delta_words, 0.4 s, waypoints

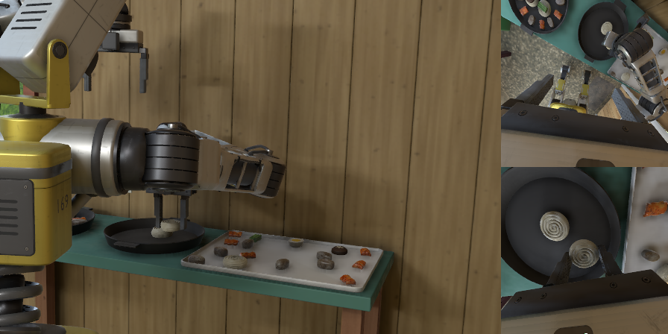R -175 369 1448, 1 100 -1, 97 -1 -24, 50. L -290 50 1369, 0 100 0, 100 0 -7, 110. Base. Camera 422, 1 16 99, 100 -3 0

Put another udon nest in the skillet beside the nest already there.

R left 20 down 31 away 4 tipaway 0 close 1 L right 0 B500500500
